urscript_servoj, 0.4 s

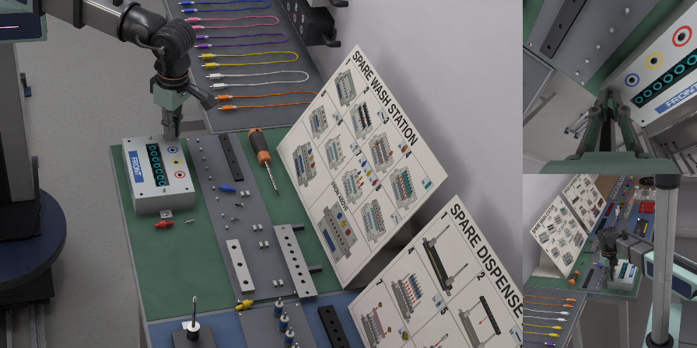R joints -49 85 73 73 0 -85 3, 444 457 61, 0 0 -100, 72 -69 0, 7. Torso joints 699. Base. Camera 1760 216 1137, -71 25 -66, 25 96 9
servoj([-0.8600, 1.4875, 0.073, 0.073, -0.0001, -1.4863, 0.0570])
rq_move(236)
set_torso([0.699])
set_base([0.000, 0.000, 0.0000])

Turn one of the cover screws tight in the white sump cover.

servoj([-0.8610, 1.4874, 0.072, 0.072, -0.0017, -1.4868, 1.1156])
rq_move(255)
set_base([0.000, 0.000, -0.0001])
